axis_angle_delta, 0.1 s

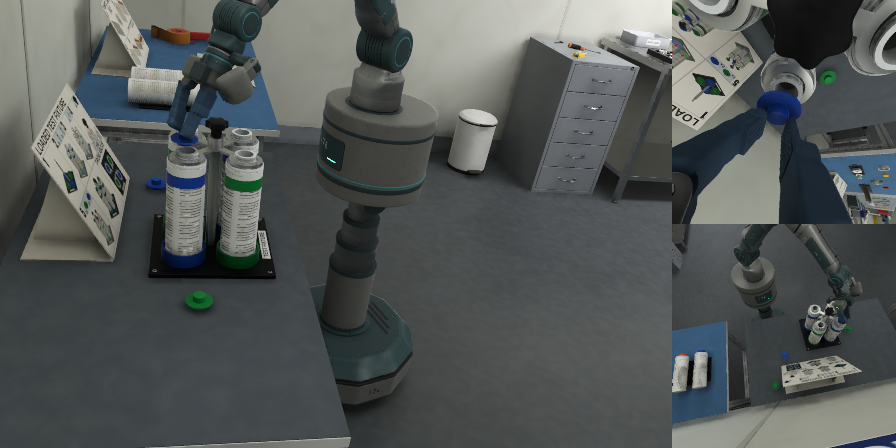R 700 320 1084, 47 23 -85, -44 90 0, 23. Base. Camera 1080 1515 1584, -48 -74 -48, -87 47 15

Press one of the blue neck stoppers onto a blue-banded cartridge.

position: 0.0 0.0 -0.1; gripper: 0.0
base: 0.0 0.0 0.0
